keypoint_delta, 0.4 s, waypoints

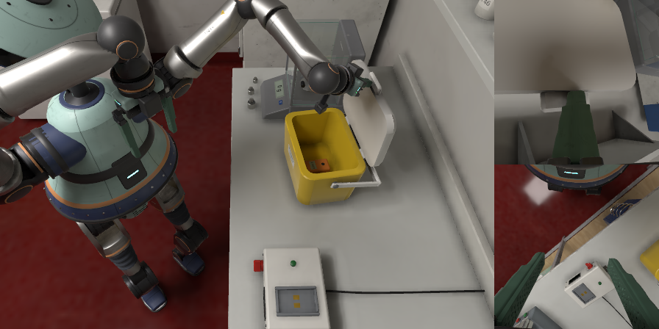R -188 546 470, 0 100 0, 70 0 72, 80. L 317 639 745, 66 52 55, -63 -1 77, 0. Camera 1030, 0 80 60, 100 0 0

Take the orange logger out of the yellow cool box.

R500500500 L570515511503490506509490499
